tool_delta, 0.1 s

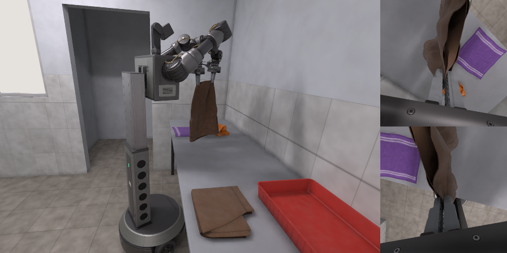R 64 104 1458, 4 100 8, 58 4 -81, 4. L 186 88 1546, -10 99 -2, -58 -5 82, 6. Base. Camera 638, 1 30 95, 100 -4 0

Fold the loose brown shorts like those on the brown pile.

R503505499505499482496 L499518498498500482499 B500500500
